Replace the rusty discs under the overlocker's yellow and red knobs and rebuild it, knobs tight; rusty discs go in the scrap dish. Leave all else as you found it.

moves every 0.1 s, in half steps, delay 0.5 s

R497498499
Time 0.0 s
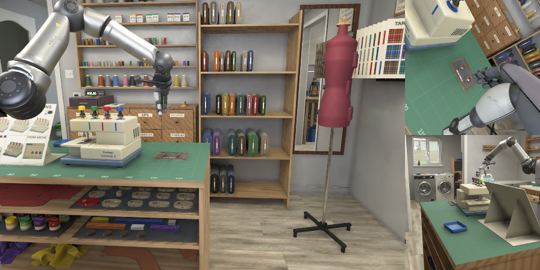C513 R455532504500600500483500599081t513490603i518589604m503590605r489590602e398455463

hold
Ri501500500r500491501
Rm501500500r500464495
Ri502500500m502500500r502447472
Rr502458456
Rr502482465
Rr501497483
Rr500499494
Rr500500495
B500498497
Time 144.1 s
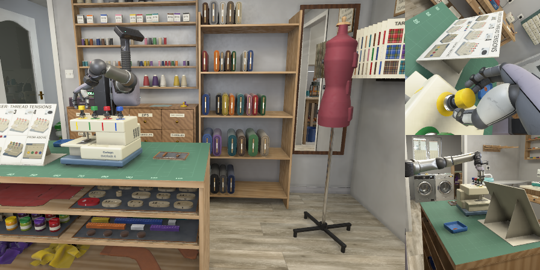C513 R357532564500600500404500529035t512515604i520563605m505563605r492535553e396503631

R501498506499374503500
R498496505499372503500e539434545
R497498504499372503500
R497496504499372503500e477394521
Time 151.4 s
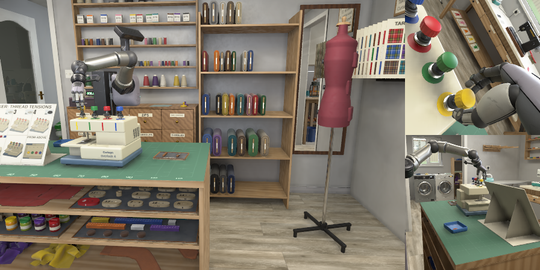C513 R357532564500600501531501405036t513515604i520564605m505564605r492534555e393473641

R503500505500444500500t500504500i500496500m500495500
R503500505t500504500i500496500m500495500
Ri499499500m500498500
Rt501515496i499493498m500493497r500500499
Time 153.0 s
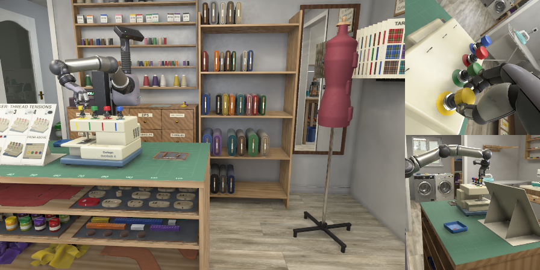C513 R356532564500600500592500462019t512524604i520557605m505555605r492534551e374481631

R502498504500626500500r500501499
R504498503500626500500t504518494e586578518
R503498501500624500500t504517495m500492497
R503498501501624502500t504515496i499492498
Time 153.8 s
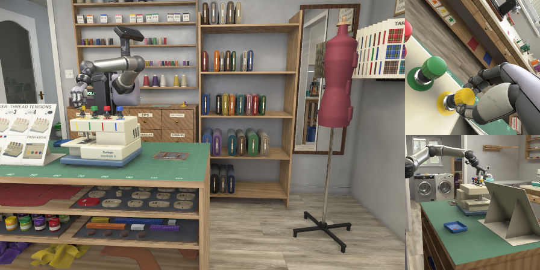C513 R356532564501600501472501404020t511524604i520556605m505555605r492536547e408482644

R501498502501618502500t504516495i499492498m499492497
R501498502501602502500t505518494i499491498m499491497
R499498503501572502500t503509498i499495499m500495499
R499498503503542501500t500499500i499500500m501500500
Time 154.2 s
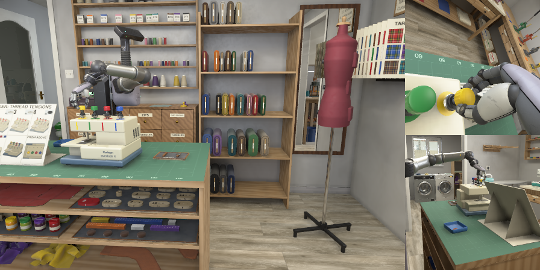C513 R357532564501600500416501446020t512523604i520556605m505555605r492536547e413499642

Rt500498500i500501500m501502500
Rt501497500i500503500m500503500
Rt501497500i500504500m500504500
Rt501494500i500506500m500506500r500499502
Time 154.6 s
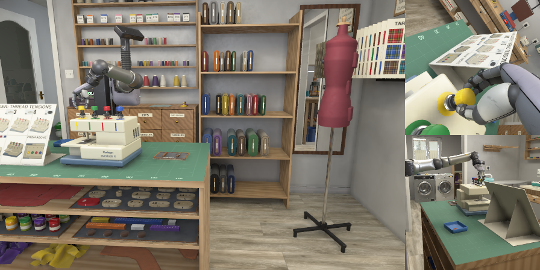C513 R357532564500600499401500512020t511524604i520556605m504555605r492536547e402504633

Rt501495500i500504500r500499504
Rr500499504
Rr500499505
Rr500499504
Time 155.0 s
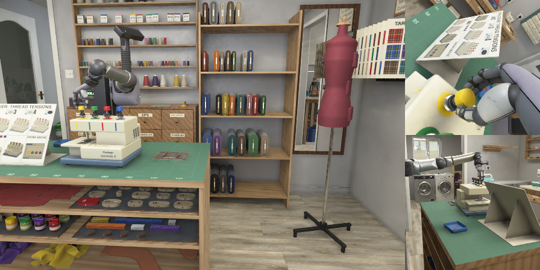C513 R357532564500600500405500530024t511521604i520558605m505558605r492536547e396503630

R500500504500492500500r500499503
R500500504500480500500r500500502
R502498504500454500500e549514524
R501498502499420498500
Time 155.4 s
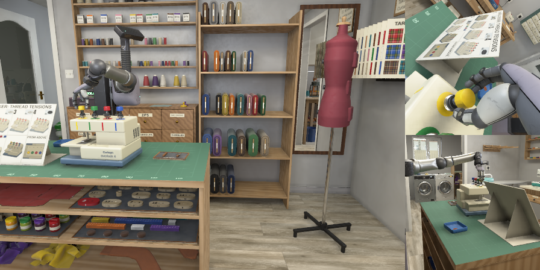C513 R357532564500600500405500530035t512516604i520563605m505563605r492535550e396503630

R501498502498392501500
R500496504498376501500e576472555
R498496505499372503500
R498498505499372503500e527426540
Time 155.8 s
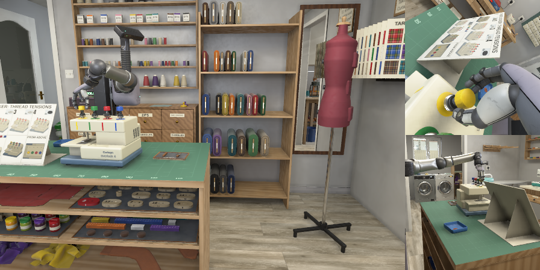C513 R356532564500600501403500526036t512515604i520563605m505563605r492534555e397503631

R497498504497372504500
R497498504497370504500e464394514
R497496504499370503500
R497498504499370503500e414412486
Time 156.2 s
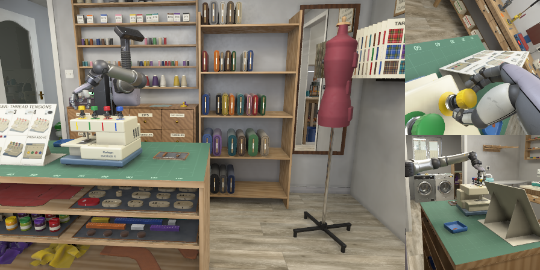C513 R357533563501600500404502472036t512515604i520563605m505564605r492534555e410502639

R496498502498370501500
R498498501497370499500e393460463
R498498501497368499500
R499498503498368501500
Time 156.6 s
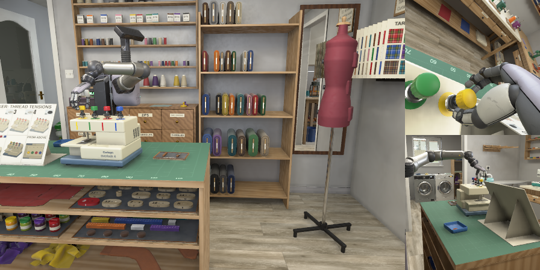C513 R357533564501600501449501414036t512515604i520563605m505564605r492534555e412487644

R499500503498370501500e392530453
R499498503498370501500
R500500504500380500500t500505500i500495500m500495500
R500500504500398500500
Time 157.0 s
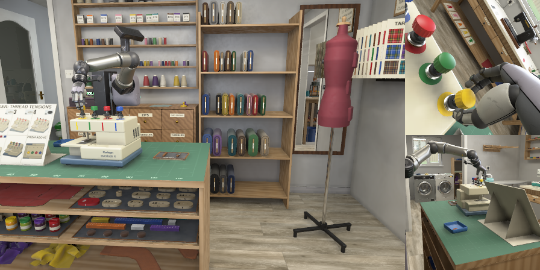C513 R357532564500600501521501402036t512515604i520563605m505564605r492534555e396475641

R503500505500428500500i500494500m500495500
R503500505500460500500t500504500i500495500m500495500
Ri500499500
Rt500504500m500500499
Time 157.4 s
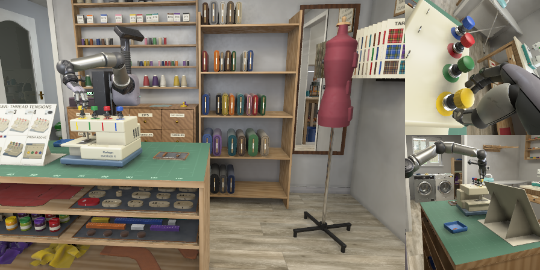C513 R356532563499600500583501444036t512515604i520563605m505564605r492534555e378477634

Rt501509498i499493498m500495498
Rt503523492i498485496m500487495r500500498
R502498504499504498500t505534483i497479492m499481491
R501496502499522498500t503527488i498484494m499485493r500500497
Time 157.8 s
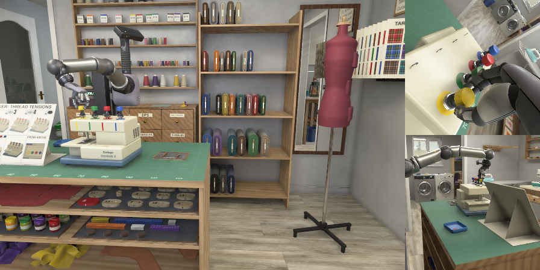C513 R356532564499600500599501489025t512520604i520558606m505558605r492534555e366486629

R501496502500548500500t502520492i498488496m500489495e542468512
R503496501500580500500t502517494i498489497m501490497r500500498
R504496503501604502500t502516495i498490497m501491497r500500498
R502496504500618500500t501517494r500500498e599450543
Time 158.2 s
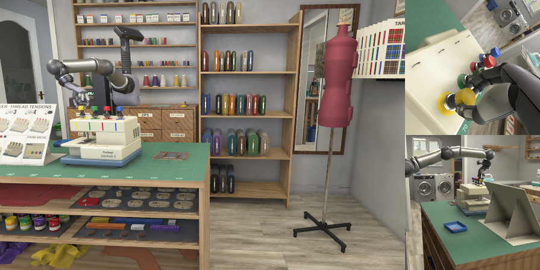C513 R356533564499600500600501491020t512524604i520556605m505556605r492534555e365486629

R502498504500624500500r500500498
R502498504500626500500t501516495m500492497r500500498
R502496504501626502500t501515495i498491497r500500498e608500543
R501496502501626502500t502514496i498492498m500493497r500501498
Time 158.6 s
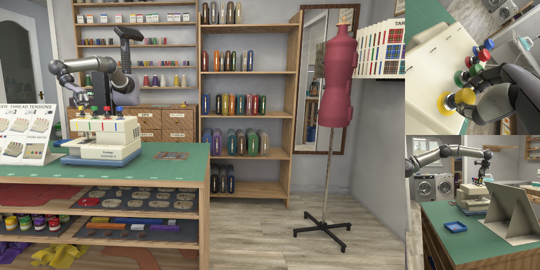C513 R356533564500600500595500469019t513524604i521556605m504555605r492534552e371482631

R501498502501624502500i498493498
R502498504498626501500e595566523
R502498504498626501500t502514496r499501499
R501498502498626501500t502516495i498492497m500492497e564610498
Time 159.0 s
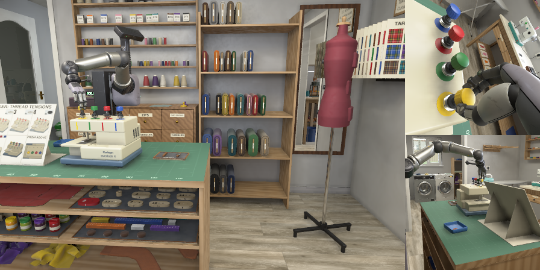C513 R357533564500600500552500415019t512523604i521555605m505555605r492534549e388474638

R501498502498626501500t503519494i498490497m500490496
R501498502500626500500t503521493i498489497m500489496
R499498503500628500500t504523492i498488497e474582459
R499498503500628500500t504522492i498488496m500488495
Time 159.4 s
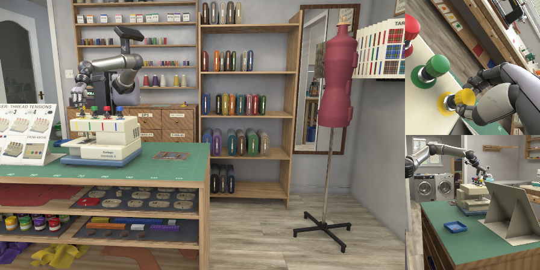C513 R357533564500600501482501402020t512523604i521555605m505556605r492535547e405479644

R499498503501626502500t504520493i498489496m500489496
R499498503501610502500t504518494i498490497m500490496
R499496503501590502500t503513496i498493498m500493497
R500498504500556500500t501505499i499498499m500497499
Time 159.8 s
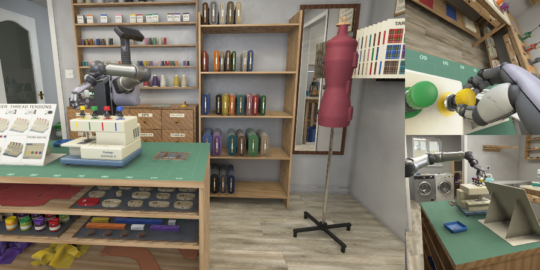C513 R357533564500600500421501439019t511524604i520555605m504556605r491536547e413496643

Rt500499500i500501500m500501500
R500498504501510497500t501498500i500502500m500502500
R500498504t501497500i500503500m500503500
R500498504502502499500t501496500i500504500m500504500
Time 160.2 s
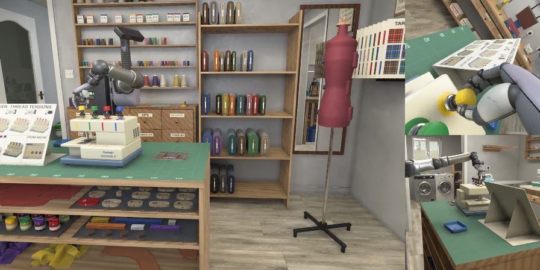C513 R357533563500600500400500505019t511524604i521555605m504556605r491536547e404504634

Rt501494500i500506500m501505500r500499504
hold
Rr500500505
Rt501499501i499501500r501499505
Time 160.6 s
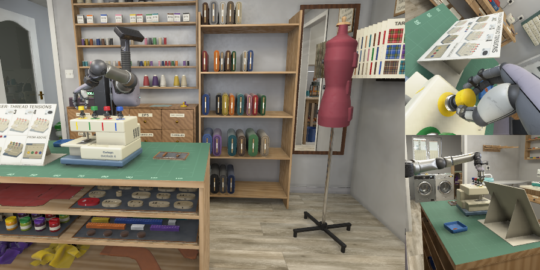C513 R357533563500600499404500529023t510522604i521557605m504558605r491536547e396503631

R499498503500498500500
R500498504500488500500r500499503
R500498504500470500500e534512514
R502498504500436500500r500500501
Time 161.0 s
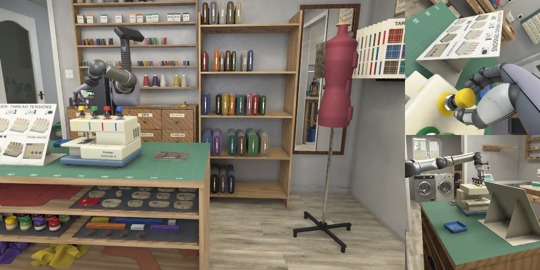C513 R357532564500600500405500530034t512516604i521563605m505563605r491535550e396503631

R501498502499404498500
R502498504500382500500e583484556
R500498504498374501500
R498498505497372504500
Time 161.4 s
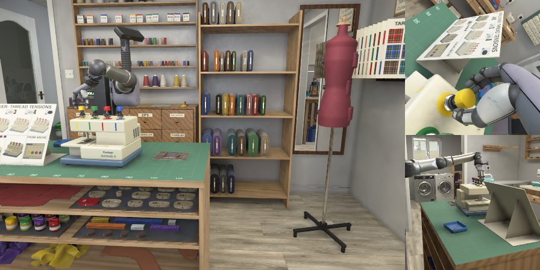C513 R356532564500600500404500528036t512515605i520564605m505563605r492534555e396503631

R497498504497372504500e510408536
R497496504497370504500e477394521
R496496505499370503500
R496496505499370503500
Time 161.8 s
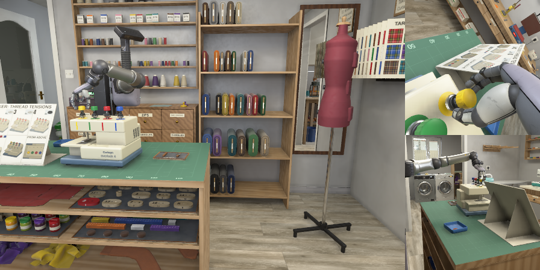C513 R357533563502600501402502481036t512515605i520564605m505564605r492534555e408503637

R496498502498370501500e402422481
R498498501496370502500
R498500501496370502500
R501498502498370501500
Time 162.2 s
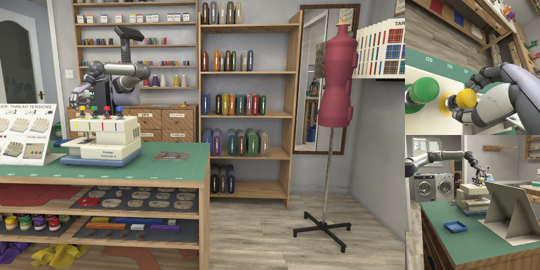C513 R357533564501600501441501419036t512515605i520564605m505564605r492534556e412489644

R499498503498370501500e389520452
R499498503500370500500e400550446
R499500503500372500500t500505500i500496500m500496500e406574445
R502500504500388500500t500506500i500495500m500495500
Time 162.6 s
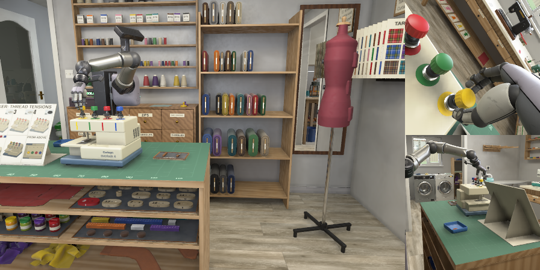C513 R357532564500600501512501401036t512515605i520564605m505564605r492534556e398474642

R503502505500410500500t500506500i500495500m500495500
R503500505500444500500t500505500i500495500m500495500
Rt500501500i500497500m500498500
Rt501511497i500495499m500496499r500500499
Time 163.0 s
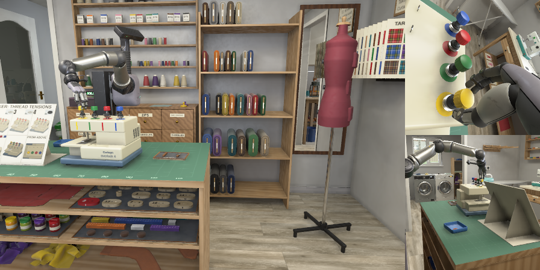C513 R356532564499600500577501436036t512515605i520564605m505564605r492534556e380475635

Rt503526490i499488496m500489495r500500497
Rt504536482i498483493m500484492
Rt504532484i498484494m499485493r500500498
Rt503532485i497484495m499484493r500500498
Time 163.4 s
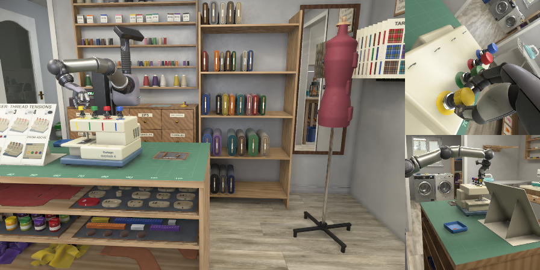C513 R356532563499600500599501487024t513522605i520559605m505558605r492534556e367486629

Rt503530486r500500498
R505496504t503528488i498485496m500486495r500500498
Rt502524490i499487496m500489496r500500498
R505496504t501521493i499490497m501491497r500500498
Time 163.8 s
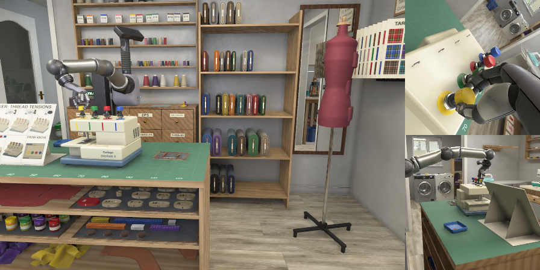C513 R356533564499600500600501491019t513525604i520556605m505556604r492534553e366487629

Rt501516495i498492498m501493498r500501498
Rt500513496i498494498m501494498r500501498
Rt500511497i499496499m500496498
Rt500510497r500501499
R505498504500512500500t501514496i499494499m500494498
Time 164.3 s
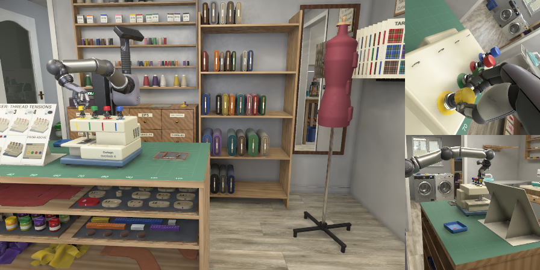C513 R356533564499600500600501491019t513525604i521556605m504556605r492534550e366487629

R505496504500534500500t502519494i499491498m500491497
R505496504500564500500t502523492i498489497m500489496e558460520
R504496503500594500500i498490497
R504496503500614500500t503521492i498491497m500491496
R504498503500626500500t503520493e605458545
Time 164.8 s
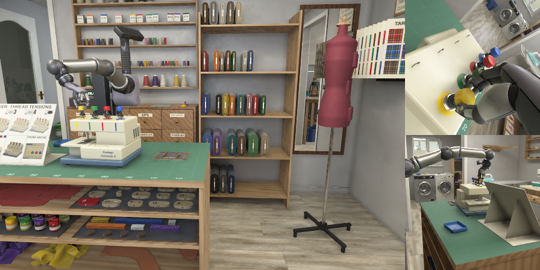C513 R356533564499600500600501491021t512523604i520557605m505557605r492535548e366487629

R504498503500630500500t503519494i499492498m500492497
R504498503500630500500
R504498503498630501500e610514542
R504498503498630501500t504518494i498493498
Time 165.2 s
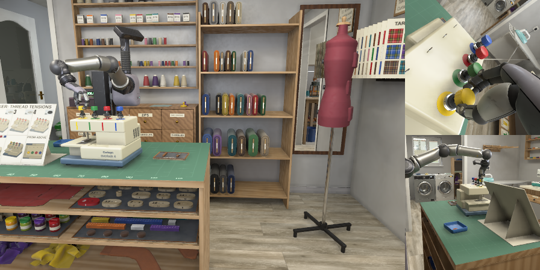C513 R356532564500600500592500461020t512524604i520556605m505556605r492536547e374481632

R504498503498630501500t505517495m499492497e602566528
R504498503500630500500t505516495i498494498
R501498502500630500500t505517495i499493498
R501498502500630500500t506518495i499491498m500490497e541612488
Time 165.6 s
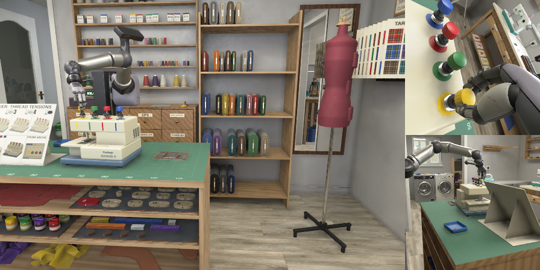C513 R357533564500600501542501409020t511523604i520556605m506556605r492536547e391475639

R501498502499632503500t507520493i498490497m500489496
R501498502499632503500
R501498502501634502500t508517494e449564450
R499498503501634502500t510516495i498491497m500490496
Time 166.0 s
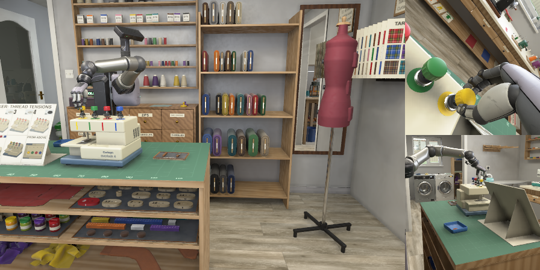C513 R357533564500600501468501405020t511524604i520556605m505557605r492536547e409483644

R499496503501618502500t512514496m500491497
R498496505502588504500i498492498
R500496504501556502500t514514496i498493498
R500496504t514513496m499492497
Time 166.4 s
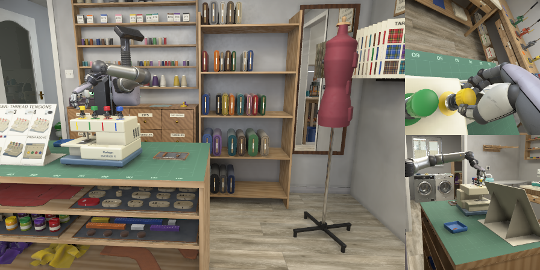C513 R357533564501600500412501452019t508525604i521556605m505557605r492536547e413500641

Rt513512496
Rt513511497i498494498
Rm499493497
Rt514514496i498492498m499492497
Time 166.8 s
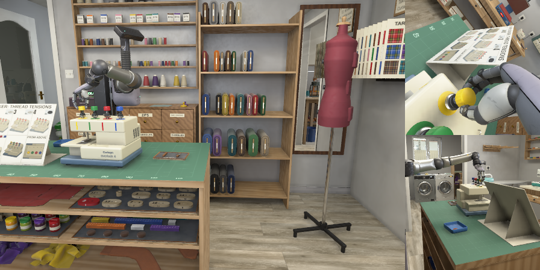C513 R357533564500600500402500517018t506526603i521556605m506557605r492536547e401504633

Rt511511497i498494498m499494498
Rt504504500i499498500m500498500
Rt500499500i500501500m501501500
Rt500498500i500502500m501502500
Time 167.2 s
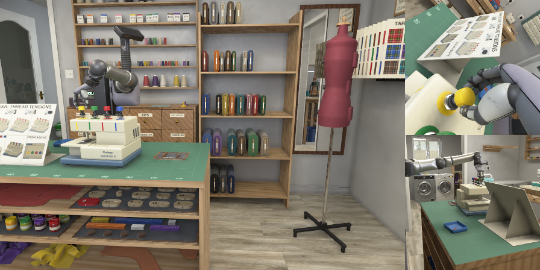C513 R357533564500600500404500529018t506526603i521556605m505556605r492536547e397503631

Rt501497500i500503500m500503500
Rt501496500i500504500m500504500
Rt504491501i500507500m500507500r500499504
Rt505492501i499505500m500504500r500498505
Rt505495501m500502500r500498505
Rr500499504
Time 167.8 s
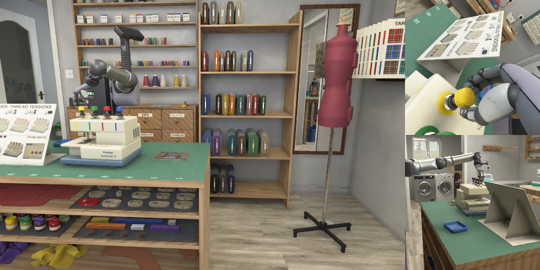C513 R357532564500600500404500529021t505524603i521558605m505558605r492536547e397503631

Rt502499500r500500503
R499486503
R501472502
R513454500500496500500r500500501
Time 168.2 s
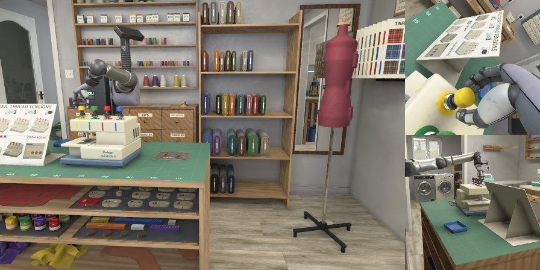C513 R357532564500600500404500529035t509516604i521564605m505564605r492535551e396503631

R530448498500488500500
R562458493500474500500e515486512
R589476490500462500500e535496516
R610490486500454500500e545502522
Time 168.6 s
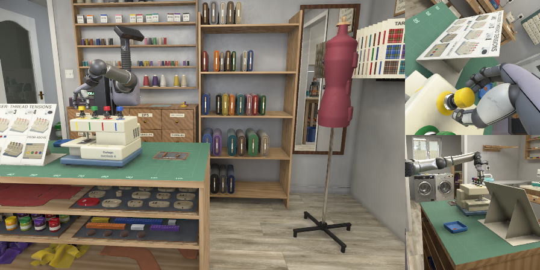C513 R357532564500600500404500529038t512514605i520565605m505564605r492534555e396503631

R616496485500450500500e547502525
R610504486500454500500
R593512488500460500500
R562528493499474498500
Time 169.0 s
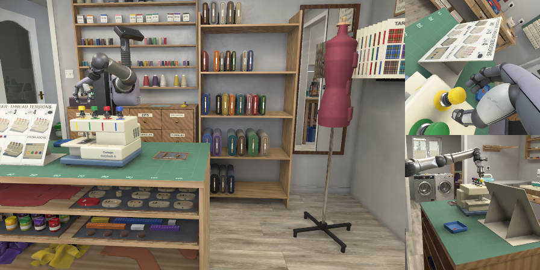C513 R361525563500600500403500523038t512514605i520565605m505564605r492534556e396499631

R530540498
R510542502
R502534504500498500500
hold
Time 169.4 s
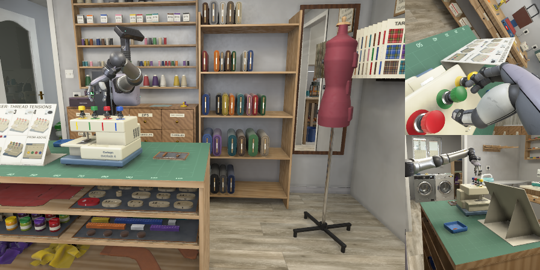C513 R380524560500600500400500496038t512514605i520565605m505564605r492534556e404499635

R499508503
hold
hold
hold
